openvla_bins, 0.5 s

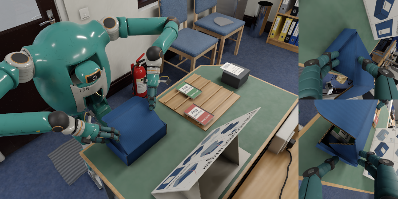R -154 162 901, 65 38 66, 76 -35 -56, 46, tips 0 -32 145, 12 33 147, -12 31 147. L 10 30 1014, -5 99 14, -2 14 -99, 44, tips 0 32 145, 12 -30 147, -12 -29 147. Base. Camera 847, -4 -73 -69

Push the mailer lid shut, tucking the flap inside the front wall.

128 128 129 128 128 128 87 128 128 128 128 126 128 128 128 128 128 128 129 129 129 129 90 128 128 128 128 128 128 128 127 128 128 128 128
